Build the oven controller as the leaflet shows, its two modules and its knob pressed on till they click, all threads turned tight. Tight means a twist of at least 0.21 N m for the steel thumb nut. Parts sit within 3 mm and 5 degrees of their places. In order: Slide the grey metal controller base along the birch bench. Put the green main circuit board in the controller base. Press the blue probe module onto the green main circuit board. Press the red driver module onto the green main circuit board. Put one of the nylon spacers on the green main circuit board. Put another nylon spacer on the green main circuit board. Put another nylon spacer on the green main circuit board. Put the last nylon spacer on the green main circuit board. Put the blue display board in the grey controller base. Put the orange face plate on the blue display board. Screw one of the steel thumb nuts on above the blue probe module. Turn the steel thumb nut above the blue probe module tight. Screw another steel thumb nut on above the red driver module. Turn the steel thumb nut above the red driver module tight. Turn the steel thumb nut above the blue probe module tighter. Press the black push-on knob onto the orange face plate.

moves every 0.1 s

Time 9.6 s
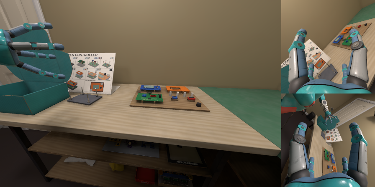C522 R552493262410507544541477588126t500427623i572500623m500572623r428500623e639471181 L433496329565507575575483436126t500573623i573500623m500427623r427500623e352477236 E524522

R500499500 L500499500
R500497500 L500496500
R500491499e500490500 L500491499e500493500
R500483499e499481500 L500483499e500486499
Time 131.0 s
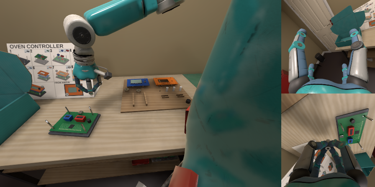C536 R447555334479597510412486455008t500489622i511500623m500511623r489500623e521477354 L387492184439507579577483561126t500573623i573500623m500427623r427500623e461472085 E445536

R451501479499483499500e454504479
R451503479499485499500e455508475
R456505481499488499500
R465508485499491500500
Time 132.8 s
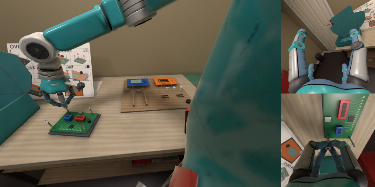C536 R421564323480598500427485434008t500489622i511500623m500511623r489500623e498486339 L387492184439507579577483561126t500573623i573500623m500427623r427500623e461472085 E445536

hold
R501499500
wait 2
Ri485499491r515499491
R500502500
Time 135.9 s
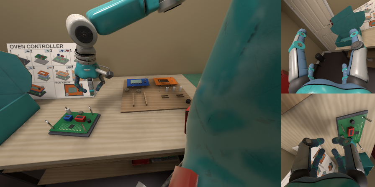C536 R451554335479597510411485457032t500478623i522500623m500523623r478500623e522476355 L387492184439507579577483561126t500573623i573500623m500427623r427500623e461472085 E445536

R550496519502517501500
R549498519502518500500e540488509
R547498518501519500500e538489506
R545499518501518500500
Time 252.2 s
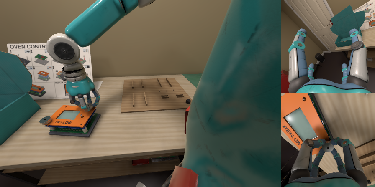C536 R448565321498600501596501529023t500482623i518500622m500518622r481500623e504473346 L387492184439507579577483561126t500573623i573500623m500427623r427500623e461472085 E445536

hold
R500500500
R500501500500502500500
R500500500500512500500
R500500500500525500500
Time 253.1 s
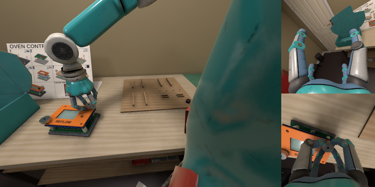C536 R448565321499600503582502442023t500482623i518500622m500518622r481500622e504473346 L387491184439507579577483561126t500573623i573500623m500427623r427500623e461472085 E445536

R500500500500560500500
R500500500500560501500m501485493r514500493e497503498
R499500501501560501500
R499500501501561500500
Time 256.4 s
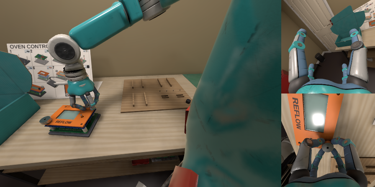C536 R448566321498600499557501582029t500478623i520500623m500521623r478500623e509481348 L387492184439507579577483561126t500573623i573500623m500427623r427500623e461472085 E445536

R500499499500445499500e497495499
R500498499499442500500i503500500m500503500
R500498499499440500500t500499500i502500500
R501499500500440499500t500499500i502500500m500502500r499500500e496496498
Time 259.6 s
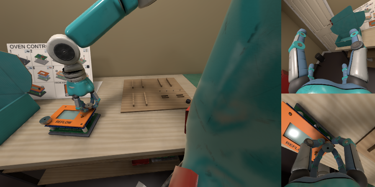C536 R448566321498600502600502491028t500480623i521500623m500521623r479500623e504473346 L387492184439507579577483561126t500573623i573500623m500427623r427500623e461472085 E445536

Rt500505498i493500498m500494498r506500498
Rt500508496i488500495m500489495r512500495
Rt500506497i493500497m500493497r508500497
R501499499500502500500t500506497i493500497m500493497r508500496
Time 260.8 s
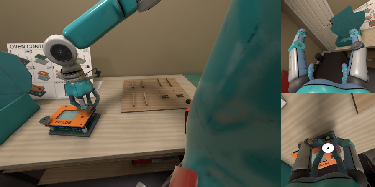C536 R448566321501600503521503402024t500482622i518500622m500519622r481500622e504476346 L387492184439507579577483561126t500573623i573500623m500427623r427500623e461472085 E445536

R500498500500556500500
R500499500501556500500
R500498500501556501500e500502500
R500498500500556501500
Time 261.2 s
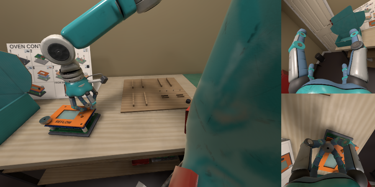C536 R448566321503600502441504419024t500482622i518500622m500519622r481500622e504476346 L387492184439507579577483561126t500573623i573500623m500427623r427500623e461472085 E445536

R500498500500556501500
R500498500500556500500i492500497e501503500
R500498500501557500500
R500498500501556500500
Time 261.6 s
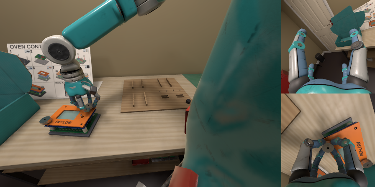C536 R448566321504600500401504489024t500482622i518500622m500519622r481500622e504478346 L387492184439507579577483561126t500573623i573500623m500427623r427500623e461472085 E445536

R500498501501556501500e503501502
R501498501500556501500
R501498500500557501500i491499495m500492496r509499496
R501498500500556500500t500508497i489499495m500490496r510499496e504501502
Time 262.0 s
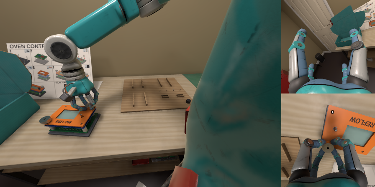C536 R448566321502600498425503566024t500482622i518500622m500518622r481500622e506479347 L387492184439507579577483561126t500573623i573500623m500427623r427500623e461472084 E445536

R501498500501556500500t500507497i491499496m500492496r509499496
R501498500501557500500i492499496r509499496
R501498500500556501500t500506498i492499497r508499497e504502502
R501498500500556501500i492499497r508499497
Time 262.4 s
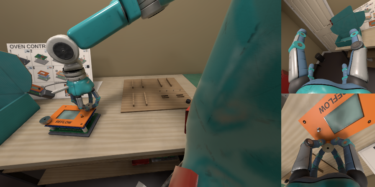C536 R448566321500600498498502600024t500482623i518500622m500518622r481500622e507480347 L387492184439507579577483561126t500573623i573500623m500427623r427500623e461472085 E445536

R501498500500556500500
R501498500500555500500e502503501
R501498500501550500500
R501498499501543500500
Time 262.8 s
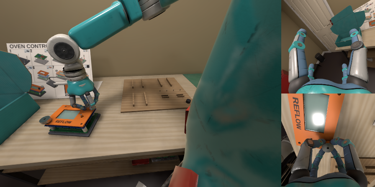C536 R448566321499600500568501573024t500482623i518500622m500518622r481500622e509481348 L387492184439507579577483561126t500573623i573500623m500427623r427500623e461472085 E445536

R501499499500526500500t500507497i491499496r509499496
Rt500506497i492499496m500493497r508499496
hold
Ri492499496r508499496
Rt500505498i494499497m500494498r506499497
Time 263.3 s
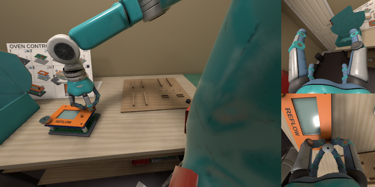C536 R448566321499600500579501562024t500482623i518500622m500518622r481500622e509482348 L387492184439507579577483561126t500573623i573500623m500427623r427500623e461472085 E445536

R501498500500496500500t500502499i498500499m500498499r502500499
R501498499500491500500t500499500i501500500m500501500r499500500
R501498499500479500500t500498500i502500500m500502500r498500500e499496500
R501498499500467500500t500497500i503500500m500503500r497500500
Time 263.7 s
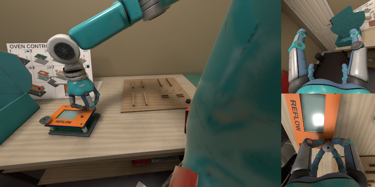C536 R448566321499600499563501578028t500479623i521500622m500520622r480500622e509482348 L387492184439507579577483561126t500573623i573500623m500427623r427500623e461472085 E445536

R500499500500454500500t500497500i503500500m500504500r496500500
R500499500500445500500t500497500r498500500e497496499
R500498500500442500500t500497500m500501500r498500500
R500498500500441500500i502500501m500501501r498500501
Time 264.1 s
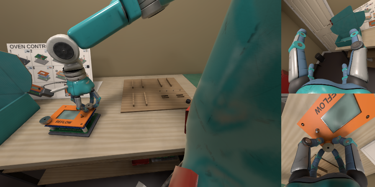C536 R448566321500600498499502600034t500476623i523500622m500523622r477500622e508480348 L387492184439507579577483561126t500573623i573500623m500427623r427500623e461472085 E445536

R500499500500441499500m500502501e496498498
R500499500500441499500t500499500i502500501r498500501
R500499500499440499500e496496498
R500499500499441499500
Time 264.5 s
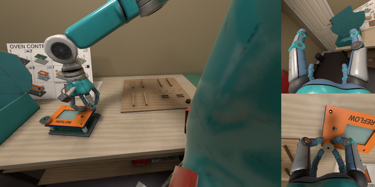C536 R448566321503600498416503553037t500475623i525500623m500525623r475500623e506479347 L387492184439507579577483561126t500573623i573500623m500427623r427500623e461472085 E445536

R500499500500441500500i501500500
R501499499500441500500e496497498
R501498499500440500500
R500498499500441499500
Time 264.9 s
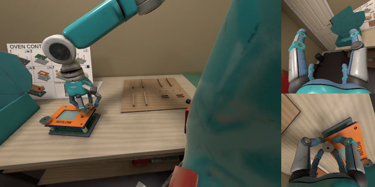C536 R448566321503600501405503469037t500474623i526500623m500525623r475500623e505478346 L387492184439507579577483561126t500573623i573500623m500427623r427500623e461472085 E445536

R500499500500441499500e496497498
R500499500500441499500
R501499499499441500500
R501499499499441500500e499496500
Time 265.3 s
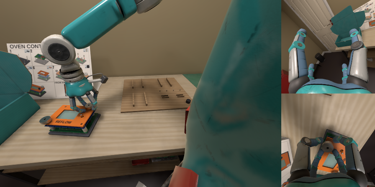C536 R448566321503600502463503407037t500474623i526500623m500525623r475500623e504477346 L387492184439507579577483561126t500573623i573500623m500427623r427500623e461472085 E445536

R501499500500441500500
R500498500500441500500
R501499500500441499500
R501499500500440499500e499495500
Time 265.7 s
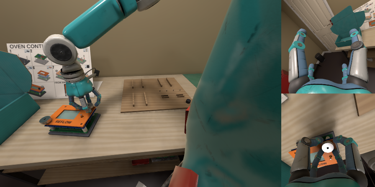C536 R448566321501600503548503412037t500474623i526500623m500525623r475500623e504475346 L387492184439507579577483561126t500573623i573500623m500427623r427500623e461472085 E445536

R500499500500441500500
R500498500500442500500
R501498500500447499500
R501499500500455499500e500497500
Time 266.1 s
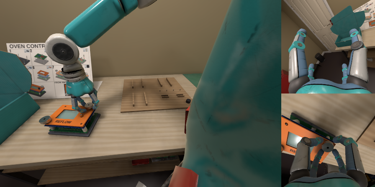C536 R448565321499600503597502475037t500474623i526500623m500525623r475500623e504474346 L387491184439507579577483561126t500573623i573500623m500427623r427500623e461472085 E445536

R500499500500473500500
hold
hold
hold
Rt500504500i495500500m500495500r505500500
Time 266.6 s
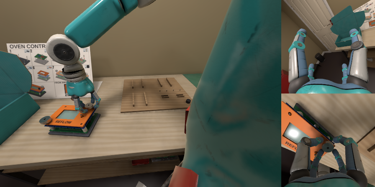C536 R448566321498600502600502490037t500474623i526500623m500525623r475500623e504473346 L387492184439507579577483561126t500573623i573500623m500427623r427500623e461472085 E445536

hold
Rt500504500i495500500m500495500r505500500
Rt500501500i498500500m500499500r501500500
Rt500504499i493500498m500494498r506500498
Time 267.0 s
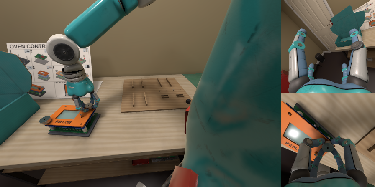C536 R448566321498600502599502490027t500479623i520500623m500520623r480500623e504473346 L387492184439507579577483561126t500573623i573500623m500427623r427500623e461472085 E445536

Rt500503500i498500500m500498500r502500500
Rt500503499i495500498m500495498r505500498
Rt500506497i489500495m500490495r511500495
Rt500510495i484500492m500484492r517500492
Rm500485493r516500492
R500498499500506500500r515500493
R500498499500517500500
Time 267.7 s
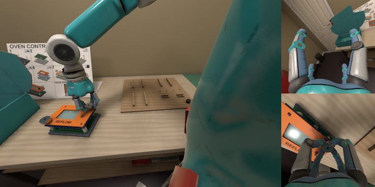C536 R448566321499600502599502487023t500481622i518500622m500517622r482500622e504473346 L387492184439507579577483561126t500573623i573500623m500427623r427500623e461472085 E445536

R500498499500531500500
R500498499500545501500
R500498500500553501500e499500499
R500498500500555501500
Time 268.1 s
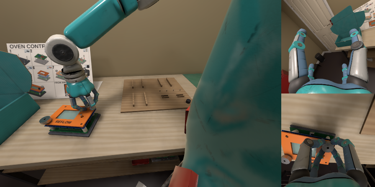C536 R448566321500600503574502432023t500481622i518500622m500517622r482500622e504474346 L387492184439507579577483561126t500573623i573500623m500427623r427500623e461472085 E445536

R500498500501556500500
R500498500500556500500
R500498500500556500500e500502500
R501498500501556501500
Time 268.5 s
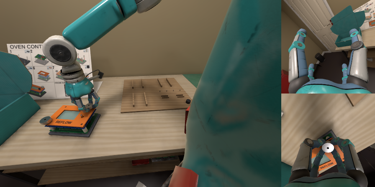C536 R448566321502600503500503400023t500481622i518500622m500517622r482500622e504476346 L387492184439507579577483561126t500573623i573500623m500427623r427500623e461472085 E445536

R501498500501556500500
R501498500500556500500e501502500
R501498500500556501500
R501498500501557501500
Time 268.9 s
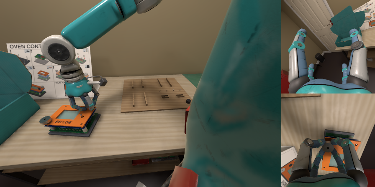C536 R448566321503600501426503433023t500481622i518500622m500517622r482500622e504477346 L387492184439507579577483561126t500573623i573500623m500427623r427500623e461472084 E445536

R501498500500556500500e502502501
R501498500500556500500
R501498500501556500500
R501498500501556500500
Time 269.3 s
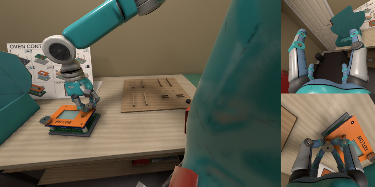C536 R448566321504600500401504509023t500482622i518500622m500517622r482500622e505478346 L387492184439507579577483561126t500573623i573500623m500427623r427500623e461472085 E445536

R501498500500557501500e503501502
R501498500500556501500
R501498499500556500500
R501498499500556500500
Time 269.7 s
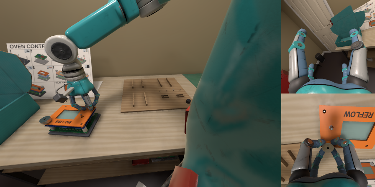C536 R448566321502600498432503573023t500481622i518500622m500517622r482500622e506480347 L387492184439507579577483561126t500573623i573500623m500427623r427500623e461472085 E445536

R501498499501556501500e504501502
R501498499501556501500
R501498499500556501500e504501502
R501498499500557500500
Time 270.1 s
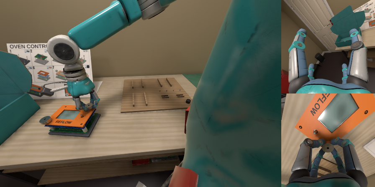C536 R448566321499600498519502598023t500482622i518500622m500517622r482500622e508481348 L387492184439507579577483561126t500573623i573500623m500427623r427500623e461472085 E445536

R501498499500553500500
R500498499500548500500e501502500
R500498499500534501500
R500498499501516501500
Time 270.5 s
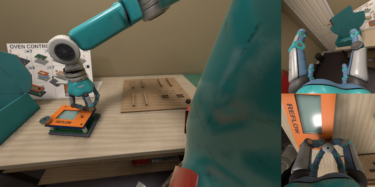C536 R448566321499600500576501565023t500482622i518500622m500517622r482500622e509482348 L387492184439507579577483561126t500573623i573500623m500427623r427500623e461472085 E445536

hold
R500498499500501500500
hold
hold
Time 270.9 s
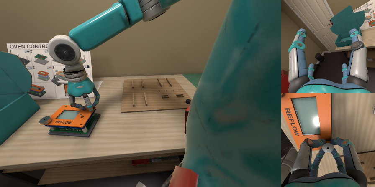C536 R448566321498600500579501561023t500482622i518500622m500517622r482500622e509482348 L387492184439507579577483561126t500573623i573500623m500427623r427500623e461472084 E445536

R500498499500496500500t500504498i493500497m500493497r508500497
R500498499500490500500t500499500i499500500m500499500r501500500
R500498499500479500500t500498500i501500500m500501500r499500500
R500498499500467500500t500497500i502500500m500502500r497500500
